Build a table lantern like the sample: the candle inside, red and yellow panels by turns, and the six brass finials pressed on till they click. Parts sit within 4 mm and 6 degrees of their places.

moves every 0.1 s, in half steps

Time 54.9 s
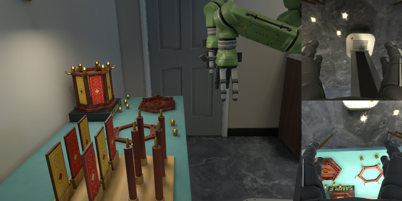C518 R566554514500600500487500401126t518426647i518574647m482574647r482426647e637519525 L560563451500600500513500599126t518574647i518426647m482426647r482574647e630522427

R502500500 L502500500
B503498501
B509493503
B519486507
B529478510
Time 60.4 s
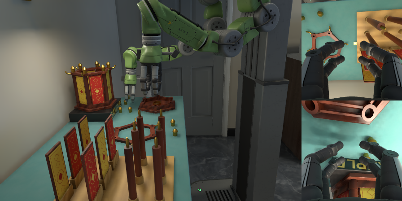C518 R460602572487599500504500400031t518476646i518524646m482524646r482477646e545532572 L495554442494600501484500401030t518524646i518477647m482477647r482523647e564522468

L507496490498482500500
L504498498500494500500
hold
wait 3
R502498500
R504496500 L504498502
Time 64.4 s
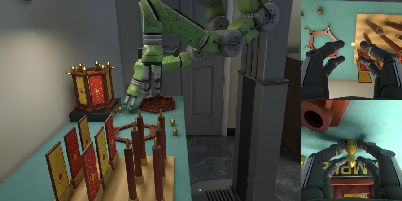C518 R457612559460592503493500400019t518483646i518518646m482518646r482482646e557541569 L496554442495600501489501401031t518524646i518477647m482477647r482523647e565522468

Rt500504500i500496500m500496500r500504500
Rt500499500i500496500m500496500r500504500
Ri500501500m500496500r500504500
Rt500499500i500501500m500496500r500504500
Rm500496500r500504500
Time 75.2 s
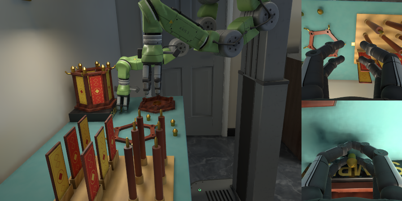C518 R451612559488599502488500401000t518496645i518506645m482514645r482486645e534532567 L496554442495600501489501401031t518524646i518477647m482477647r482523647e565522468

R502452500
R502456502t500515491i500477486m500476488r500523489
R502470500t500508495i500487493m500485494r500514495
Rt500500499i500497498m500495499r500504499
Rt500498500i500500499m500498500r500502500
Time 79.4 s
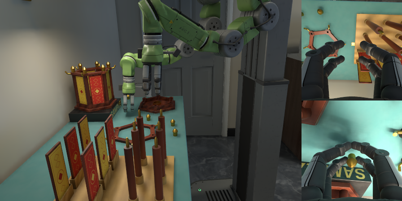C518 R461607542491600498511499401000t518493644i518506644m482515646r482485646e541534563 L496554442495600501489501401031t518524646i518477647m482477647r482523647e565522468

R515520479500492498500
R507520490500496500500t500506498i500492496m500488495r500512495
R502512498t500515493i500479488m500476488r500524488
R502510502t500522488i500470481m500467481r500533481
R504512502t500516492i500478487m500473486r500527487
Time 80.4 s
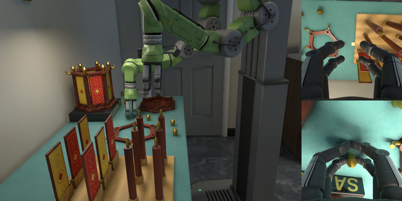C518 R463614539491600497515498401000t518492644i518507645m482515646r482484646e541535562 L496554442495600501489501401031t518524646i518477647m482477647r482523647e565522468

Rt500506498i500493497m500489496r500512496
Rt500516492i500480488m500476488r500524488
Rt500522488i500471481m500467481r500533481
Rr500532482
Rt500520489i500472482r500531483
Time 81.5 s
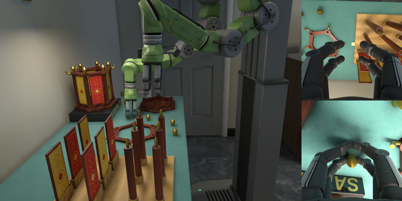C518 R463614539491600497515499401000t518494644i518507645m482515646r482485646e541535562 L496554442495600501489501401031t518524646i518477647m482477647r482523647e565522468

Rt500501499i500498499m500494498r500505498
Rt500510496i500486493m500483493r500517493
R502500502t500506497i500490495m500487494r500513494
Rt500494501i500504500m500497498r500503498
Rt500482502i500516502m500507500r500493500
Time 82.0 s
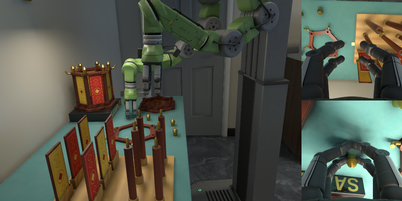C518 R463614539491600497515498401000t518492644i518508644m482515646r482485645e541535562 L496554442495600501489501401031t518524646i518477647m482477647r482523647e565522468

Rt500481502i500518502m500510501r500491501
Rt500483502i500515502m500510501r500490501
Rt500488502i500509501m500506501r500494501
Ri500505501m500502500r500498500
Rt500494501
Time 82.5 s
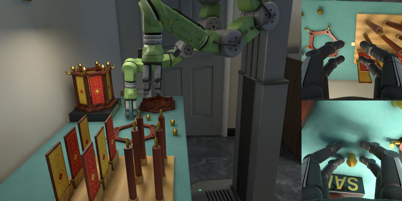C518 R463614539491600497515499401035t518474646i518525646m482524647r482475646e541535562 L496554442495600501489501401031t518524646i518477647m482477647r482523647e565522468

R504490502t500499501i500498500m500498500r500501500
R504474502t500501500
R502446502
R502426504
R497428520500502502500t500499500i500501500m500501500r500499500
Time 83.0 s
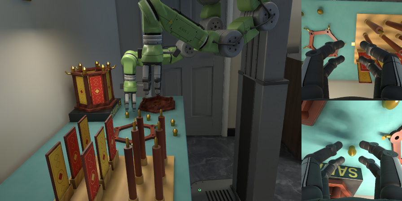C518 R463602540490599497515498401033t518474646i518523646m482523647r482476646e543534562 L496554442495600501489501401031t518524646i518477647m482477647r482523647e565522468

R492448542500506506500t500496500i500505500m500506500r500495500
R486472575499512510500t500493500i500509500m500509500r500492500
R476486605499518514500i500509500m500509500r500492500
R471488623499520518500
R471482625501520520500
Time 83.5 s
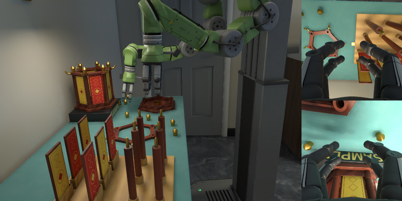C518 R457596563479598498502498400049t518468646i518532647m482532647r482468646e547534569 L496554442495600501489501401031t518524646i518477647m482477647r482523647e565522468

R471478625503518520500
R467478622503520518500
R458476620503522518500
R444474613503522516500
R431476600505524514500
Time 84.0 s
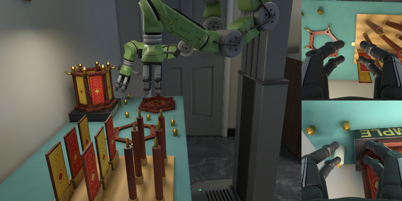C518 R445590594464593505484499401050t518467646i518533647m482533647r482467646e545534577 L496554442494600501489501401031t518524646i518477647m482477647r482523647e565522468

R417476588505526512500
R412468565505524510500
R412458541503522510500
R429470522504518508500
R451496509502512504500
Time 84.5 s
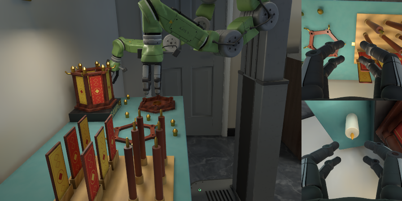C518 R424584608459590515465500406050t518467646i518533647m482533647r482467646e526527582 L495554442495600501489500401031t518524646i518477647m482477647r482523647e565522468

R478512501502506502500
R492510500
hold
hold
R502498498
hold
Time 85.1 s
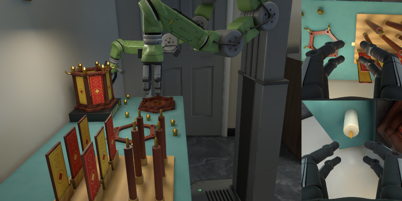C518 R422586608459590516464500407050t518467646i518533647m482533647r482467646e523525582 L496554442495600501489500401031t518524646i518477647m482477647r482523647e565522468

hold
hold
R502514500
R502534500
R504556500
R504564500
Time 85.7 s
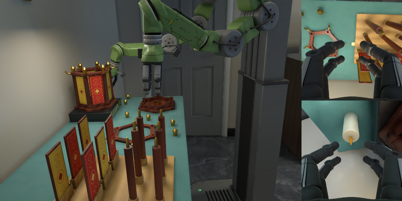C518 R422592608459590516464500407050t518467646i518533647m482533647r482467646e523526582 L496554442494600501489500401031t518524646i518477647m482477647r482523647e565522468

R504558500
R504544500
R504522500
hold
R502498498
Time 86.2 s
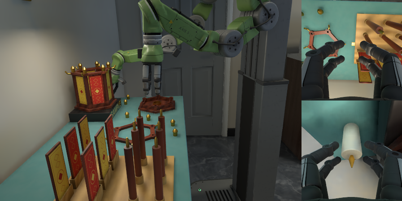C518 R422602608459590516464500407050t518467646i518533647m482533647r482467646e522528583 L496554442495600501489500401031t518524646i518477647m482477647r482523647e565522468

Rt500502500i500497500m500497500r500502500
Rt500504500i500495500m500495500r500505500
Rt500504500m500495500
Rt500504500i500495500m500495500r500504500
Rt500504500i500495500m500495500r500504500
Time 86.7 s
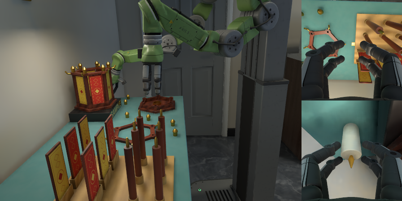C518 R422602608459590516464500407041t518471646i518528647m482528647r482472646e522528583 L496554442495600501489500401031t518524646i518477647m482477647r482523647e565522468

Rt500504500i500495500m500495500r500504500
Rt500504500i500495500m500495500r500504500
Rt500499500i500499500m500495500r500504500
Rt500499500m500495500r500504500
Rm500495500r500504501
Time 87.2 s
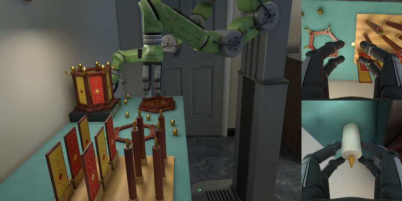C518 R422602608459590516464500407036t518473647i518525647m482521647r482477646e522528583 L496554442495600501489500401031t518524646i518477647m482477647r482523647e565522468

Rm500495500r500504500
Rm500495500r500505500
Rm500495500r500506500
Rm500495500
Rm500495500r500505500
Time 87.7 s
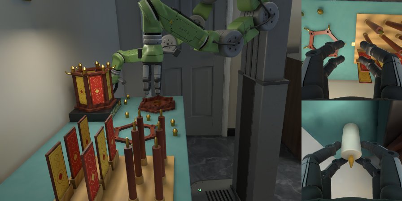C518 R422602608459590516464500407037t518473647i518525647m482514647r482484647e522528583 L496554442495600501489500401031t518524646i518477647m482477647r482523647e565522468

Rm500495500r500505500
Rm500495500r500505500
Rm500495500r500505500
Rm500495500r500506500
Rm500496500r500506500
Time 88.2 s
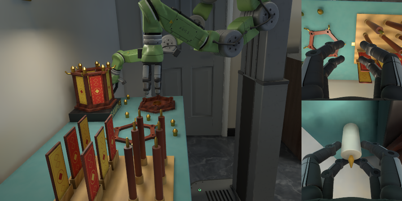C518 R422602608459590516464500407037t518473647i518525647m482507647r482491647e522528583 L496554442495600501489500401031t518524646i518477647m482477647r482523647e565522468

Rt500501500i500498500m500499500r500501500
Rt500507498i500489497m500490495r500509495
Rt500514496i500480493m500481489r500518490
Rt500518494i500474490m500476486r500523486
R502494500
R502480500t500518494
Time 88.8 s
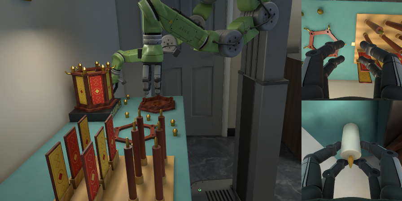C518 R422602608459590516464500407032t518474646i518522646m482504646r482494645e522528583 L496554442495600501489500401031t518524646i518477647m482477647r482523647e565522468

R502464500r500522488
R502456500
R504458500
R502472500
hold
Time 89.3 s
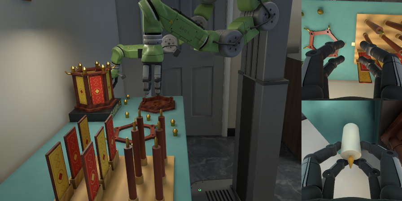C518 R422593608459590516464500407032t518475646i518522646m482504646r482494645e523527582 L496554442495600501489500401031t518524646i518477647m482477647r482523647e565522468

hold
hold
R506484498498498500500
R516470497498492498500
R536466492498474492500
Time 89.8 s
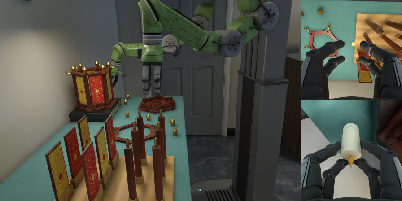C518 R424590608459590514468500405032t518475646i518522646m482504646r482494645e524527583 L495554442495600501489500401031t518524646i518477647m482477647r482523647e565522468

R559474485499454488500
R573486480499440484500
R579496474499434484500
R576496470501430486500
R572494468503428488500
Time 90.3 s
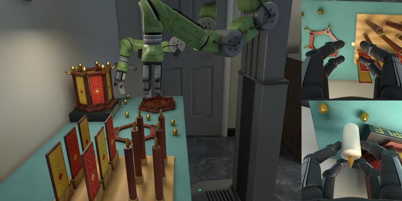C518 R443587601469595494523501403032t518475646i518522646m482504646r482494645e535530583 L496554442495600501489500401031t518524646i518477647m482477647r482523647e565522468

R568494468502428492500
R566498465500428496500
R566502467500426500500
R568504472498426500500
R567506474496428502500
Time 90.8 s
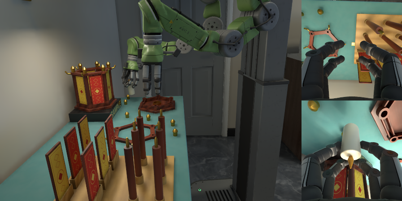C518 R460587592480595478577501436032t518475646i518522646m482504646r482494645e545531582 L496554442495600501489501401031t518524646i518477647m482477647r482523647e565522468

R565504473496430502500
R566502471496428502500
R564500471494428502500
R564502471492428502500
R564504471492428500500
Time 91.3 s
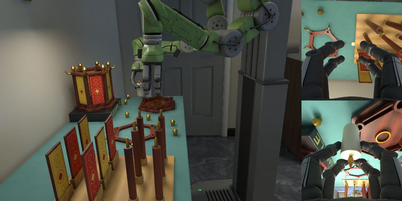C518 R477588585496594465600501494032t518475646i518522646m482504646r482494645e551530580 L496554442495600501489501401031t518524646i518477647m482477647r482523647e565522468

R564506471494428500500
R564508469494428500500
R564502469494428498500
R564496469494428496500
R564492469494428496500
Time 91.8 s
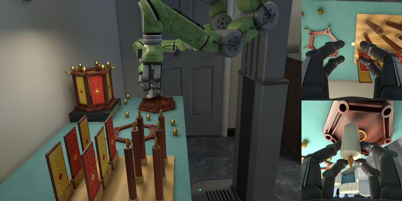C518 R493589577521592466584501555032t518475646i518522646m482504646r482494645e554525578 L496554442495600501489500401031t518524646i518477647m482477647r482523647e564522468

R562496471496432496500
R549510477496446498500
R535526484498464498500
R518524493498480498500
R506514498
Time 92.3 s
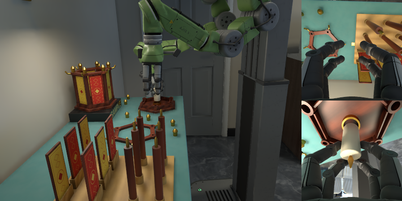C518 R503592573534590474559501581032t518475646i518522646m482504646r482494645e556523575 L496554442495600501489501401031t518524646i518477647m482477647r482523647e564522468

hold
hold
hold
hold
R502504500
R502508502
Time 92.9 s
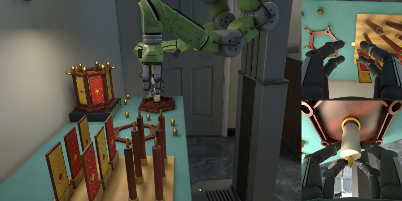C518 R503593573534590473559502581032t518475646i518522646m482504646r482494645e556523575 L496554442494600501489501401031t518524646i518477647m482477647r482523647e565522468

R500510502
R500512502
R502512500
R502512500
R502514500
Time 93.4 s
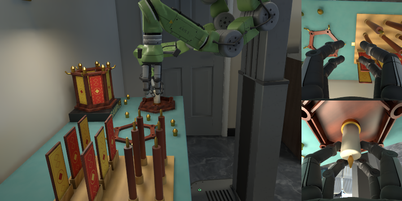C518 R503596573534590473559501581032t518475646i518522646m482504646r482494645e556525575 L496554442495600501489501401031t518524646i518477647m482477647r482523647e564522468

R502516500
hold
hold
hold
Rt500514495i500482494m500482490r500517491 L488498495
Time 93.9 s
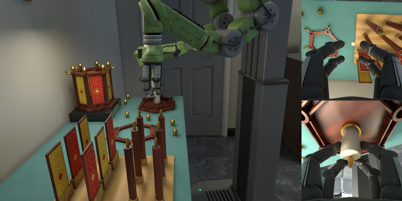C518 R503598573534590473559501581032t518475646i518522646m482504646r482494645e555526575 L496554442495600501489501401031t518524646i518477647m482477647r482523647e564522468

Rt500505499i500494499m500494498r500506498 L475498489
R502502500t500499500i500501500m500501500r500499500 L467500480
Rt500499500i500501500m500501500r500499500e500504500 L469502474500500504500e473496487
Rt500498500i500502500m500502500r500499500 L484508463500500508500e491502489
Rt500498500i500502500m500502500r500498500 L502512454499500512500e507512490
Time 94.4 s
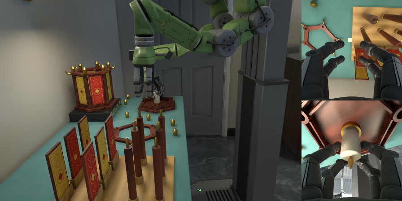C518 R502599573534590473559501581036t518473646i518525646m482507646r482492646e555526575 L488555436493600501489501401031t518524646i518477647m482477647r482523647e558522464

R504498500t500494500i500505500m500507500r500493500e496486500 L509516446501500514500e509524488
Rt500489500i500511500m500518500r500481500e496482500 L505518444501500514500e503524486
Rt500491500i500509500m500524500r500477500 L500524454499500510500
Rt500496500i500505500m500520500 L500530470500500506500
Rt500501500i500499500 L501520488
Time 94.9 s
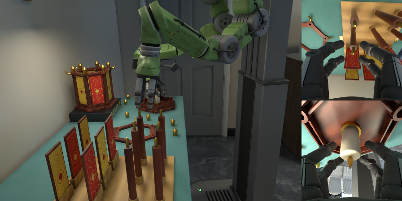C518 R503599573534590473559502581056t518462646i518534647m482528647r482471646e555524575 L489561424483599502489501401031t518524646i518477647m482477647r482523647e559527461

Rt500503500i500499500r500496500 L502510498
Rt500504500m500502500
hold
hold
hold
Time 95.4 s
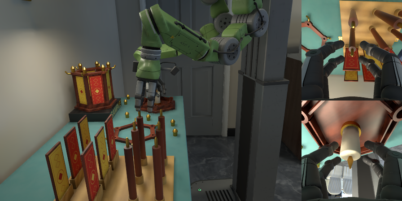C518 R503599573534590473559502581051t518467647i518533647m482532646r482468646e555524575 L489562424483599502489500401031t518524646i518477647m482477647r482523647e560528462

hold
hold
L502500500
R502496500
R502482500
R502464502
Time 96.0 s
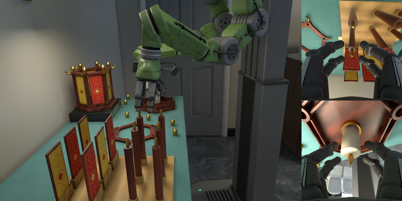C518 R503596573534590474559501581051t518467647i518533647m482532646r482468646e555524575 L489562424483599502489500401031t518524646i518477647m482477647r482523647e560528462

R504440502 L502498500
R504422502e506472498
R502426508500502500500e504478500
R499446520500506500500e498486504
R497482548502514500500
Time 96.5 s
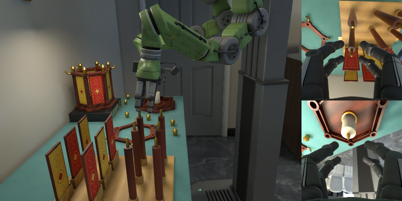C518 R502580576532591473562502579051t518467647i518533647m482532646r482468646e557518575 L489562423483599502489500401031t518524646i518477647m482477647r482523647e560528462

R496512576502522502500
R505526600504530502500
R516522617504534502500
R532502620506536504500
R546480619506536504500
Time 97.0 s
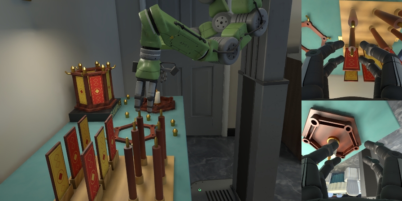C518 R505584603521592468581502558051t518467647i518533647m482532646r482468646e557520582 L489562424483599502489500401031t518524646i518477647m482477647r482523647e560528462

R556470615508538502500
R560474615510540503500
R566480614512544503500
R568480612514546503500
R572476606518546503500
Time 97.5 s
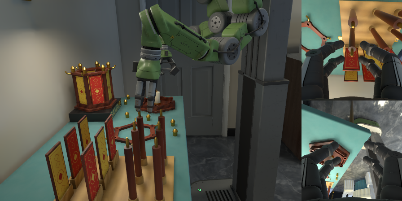C518 R521578632506595470597501523051t518467647i518533647m482532646r482468646e562518588 L489562424483599502489500401031t518524646i518477647m482477647r482523647e560528461

R577470602522544501500e521510513
R579468600522544501500e519514517 Le498502500
R579472600522546499500e515508525
R581474600522546497500
R579478596520544495500
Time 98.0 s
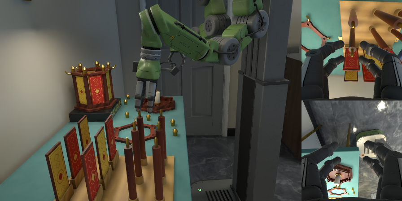C518 R541571659497599488598501483051t518467647i518533647m482532646r482468646e567520594 L489562424483599502489500401031t518524646i518477647m482477647r482523647e560528461

R577480590520540493500
R570482580518536493500
R553486559514528495500
R532492538510518497500
R515496517
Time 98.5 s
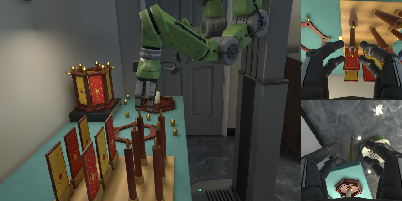C518 R554568675499600500591500459051t518467647i518533647m482532646r482468646e569521601 L489562424483599502489500401031t518524646i518477647m482477647r482523647e560528461

hold
hold
hold
hold
hold
L502512498
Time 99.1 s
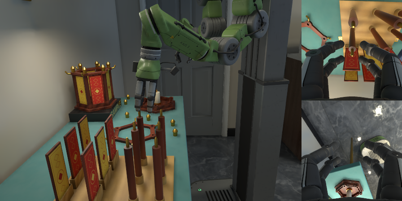C518 R554568675500600500591500459051t518467647i518533647m482532646r482468646e569521601 L489562424483599502489500401031t518524646i518477647m482477647r482523647e560528461

L502528498
L502548498500500502500e512516509
L502558498
L502554498
L500536498
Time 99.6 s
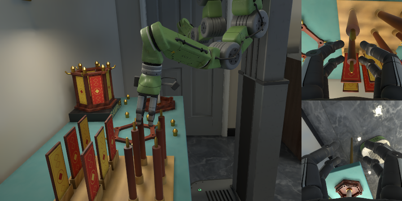C518 R554568675500600500591500459051t518467647i518533647m482532646r482468646e569521601 L489574423482598502489500401031t518524646i518477647m482477647r482523647e562532463

L502520498
hold
hold
Lt500498500i500503500m500503500r500497500
Lt500496500i500505500m500505500r500495500
Lt500496500m500505500r500495500
